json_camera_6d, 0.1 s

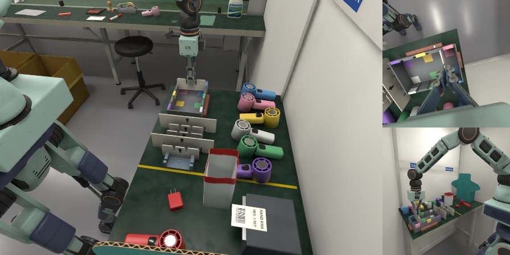R 1 -190 871, 3 71 70, 17 -69 70, 2. Base. Camera 1362, -1 -71 -71
{"arm": {"position": [0.001, -0.190, 0.871], "rotation": [-0.985, -0.101, 0.139, 0.170, -0.694, 0.700], "gripper": 0.002}, "base": [0.000, 0.000, 0.000]}

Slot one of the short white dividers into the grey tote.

{"arm": {"position": [0.003, -0.176, 0.885], "rotation": [-0.985, -0.116, 0.124, 0.170, -0.696, 0.697], "gripper": 0.000}, "base": [0.000, 0.000, 0.000]}
